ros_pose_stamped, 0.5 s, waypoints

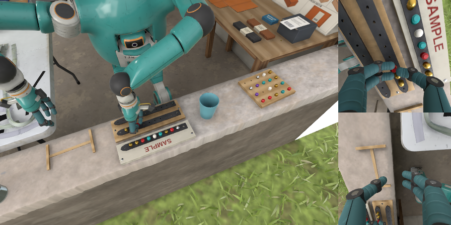R 381 -398 122, -1 1 -100, -100 0 1, 33, tips 0 -25 145, 12 24 146, -12 24 147. L 480 -111 38, 0 1 -100, 91 -41 0, 2, tips 0 11 129, 12 -8 131, -12 -8 131. Base. Camera 901 -101 679, -55 16 -82, 36 93 -5
right_pose: {position: {x: 0.3807, y: -0.3976, z: 0.1225}, orientation: {x: -0.706, y: 0.708, z: 0.007, w: 0.002}}
right_gripper: {position: 0.0326}
right_thumb: {thumb_x: 0.0000, thumb_y: -0.0254, thumb_z: 0.1451}
right_index: {index_x: 0.0115, index_y: 0.0242, index_z: 0.1463}
right_middle: {middle_x: -0.0115, middle_y: 0.0244, middle_z: 0.1466}
left_pose: {position: {x: 0.4797, y: -0.1107, z: 0.0375}, orientation: {x: -0.841, y: -0.542, z: -0.004, w: 0.003}}
left_gripper: {position: 0.0021}
left_thumb: {thumb_x: 0.0000, thumb_y: 0.0112, thumb_z: 0.1291}
left_index: {index_x: 0.0115, index_y: -0.0079, index_z: 0.1307}
left_middle: {middle_x: -0.0115, middle_y: -0.0080, middle_z: 0.1306}
base: {forward: 0.0000, left: 0.0000, turn_left: 0.000}

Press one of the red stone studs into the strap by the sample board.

right_pose: {position: {x: 0.3807, y: -0.3976, z: 0.1224}, orientation: {x: -0.706, y: 0.708, z: 0.007, w: 0.002}}
right_gripper: {position: 0.0328}
right_thumb: {thumb_x: 0.0000, thumb_y: -0.0262, thumb_z: 0.1451}
right_index: {index_x: 0.0115, index_y: 0.0236, index_z: 0.1464}
right_middle: {middle_x: -0.0115, middle_y: 0.0245, middle_z: 0.1465}
left_pose: {position: {x: 0.4800, y: -0.1109, z: 0.0269}, orientation: {x: -0.841, y: -0.542, z: -0.004, w: 0.003}}
left_gripper: {position: 0.0000}
left_thumb: {thumb_x: 0.0000, thumb_y: 0.0098, thumb_z: 0.1281}
left_index: {index_x: 0.0115, index_y: -0.0067, index_z: 0.1297}
left_middle: {middle_x: -0.0115, middle_y: -0.0061, middle_z: 0.1296}
base: {forward: 0.0001, left: 0.0000, turn_left: 0.000}
